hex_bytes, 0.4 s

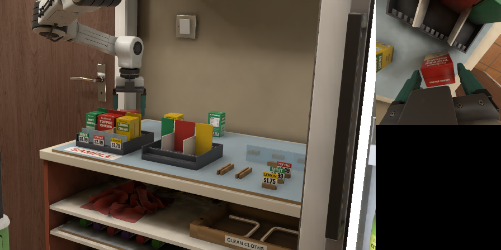R -191 347 1713, 0 100 0, -99 0 -13, 82. Base. Camera 436, 1 22 98, 100 -4 0

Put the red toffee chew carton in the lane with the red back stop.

80080080080080080058D800800800
